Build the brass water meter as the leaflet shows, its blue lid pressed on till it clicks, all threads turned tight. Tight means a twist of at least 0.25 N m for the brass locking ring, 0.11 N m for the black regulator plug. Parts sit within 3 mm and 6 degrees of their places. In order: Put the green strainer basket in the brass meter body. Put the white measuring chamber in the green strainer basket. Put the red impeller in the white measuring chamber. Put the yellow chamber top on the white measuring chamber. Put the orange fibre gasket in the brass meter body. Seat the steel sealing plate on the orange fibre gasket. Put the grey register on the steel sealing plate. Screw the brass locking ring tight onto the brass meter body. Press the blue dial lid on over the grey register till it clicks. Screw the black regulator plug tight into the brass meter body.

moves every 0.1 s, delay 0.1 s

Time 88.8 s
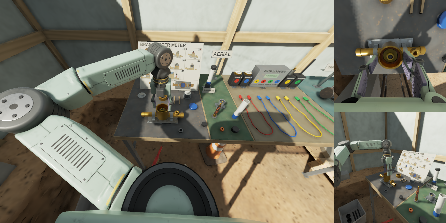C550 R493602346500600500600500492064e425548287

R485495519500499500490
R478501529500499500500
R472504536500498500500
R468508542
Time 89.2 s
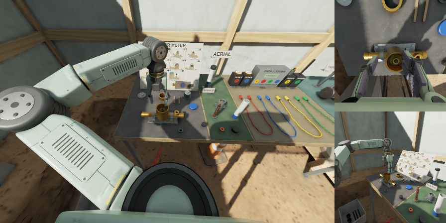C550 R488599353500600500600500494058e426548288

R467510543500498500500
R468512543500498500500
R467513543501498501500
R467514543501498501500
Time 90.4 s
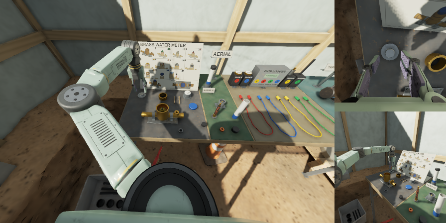C550 R456616396501600499600499501054e436561308

R500502500
hold
hold
R500504500
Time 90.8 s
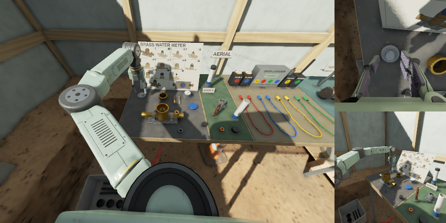C550 R456617396500600500600500501054e436561308

R499508500
R499511500
R500512500
R501509500
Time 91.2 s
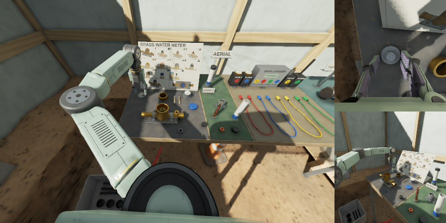C550 R455620396500600500600500501054e436562308

R500506500
hold
R500501500
R500500500500500500471
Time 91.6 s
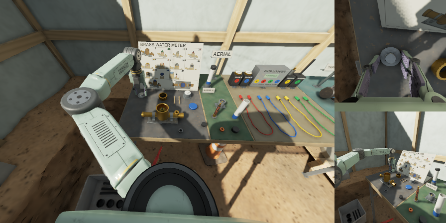C550 R456622396500600500600500501054e436564308

hold
hold
hold
hold
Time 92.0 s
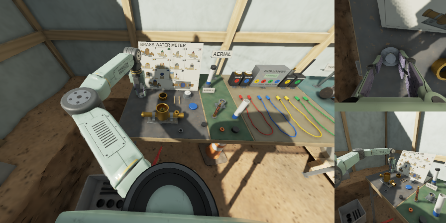C550 R456622396500600500600500501036e436564308

hold
hold
hold
R501494500500500500496
R502487499
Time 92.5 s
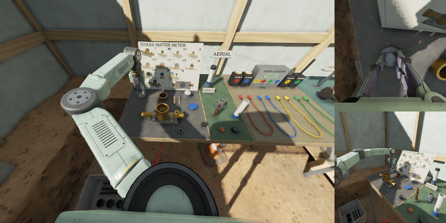C550 R456622396500600500600500501028e436564308

R506479492
R512476484
R520474474
R526474466e487487480
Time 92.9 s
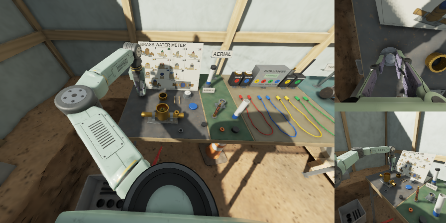C550 R458615393500600500600500501028e434560306

R530475460
R532477458
R533479457
R533481457
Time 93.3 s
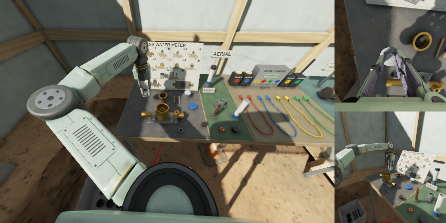C550 R470605378499600501600501501028e429553297

R533482457
R533484457
R532487459
R529491463
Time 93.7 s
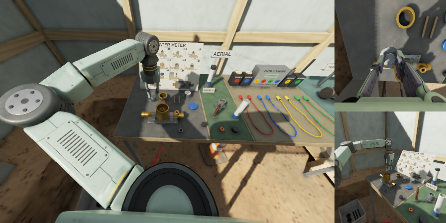C550 R483598360499600501600501501028e427548290

R523496470
R518500477
R510505487
R505507495
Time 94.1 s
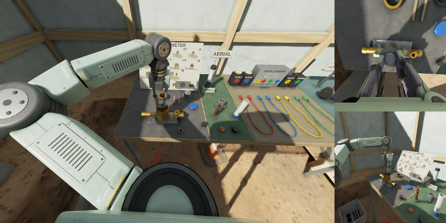C550 R492595347499600500600501501028e426544287

R501506499
hold
hold
hold
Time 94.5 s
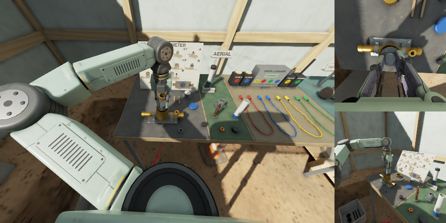C550 R494598346500600500600500501028e426545287

R499502500
R499504500
R499507500
R500508500
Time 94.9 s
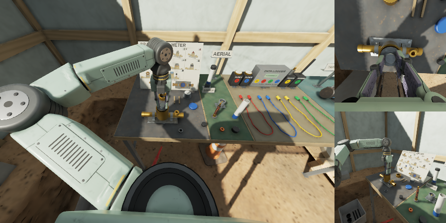C550 R493599346500600500600500501028e426545287

R500508500
R500505500
R500506500
hold
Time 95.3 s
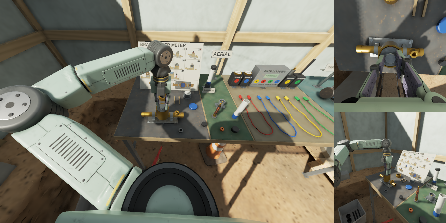C550 R493601346500600500600500501028e425546287

hold
R500502500
R500501500500500500510
R500501500500500500507
hold
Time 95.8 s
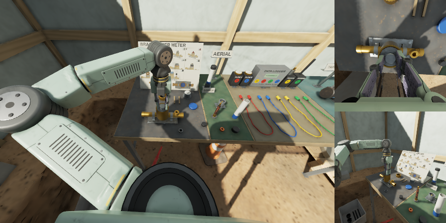C550 R493601346500600500600500501031e425546287

hold
R500499501
R500496501
R500492500
hold
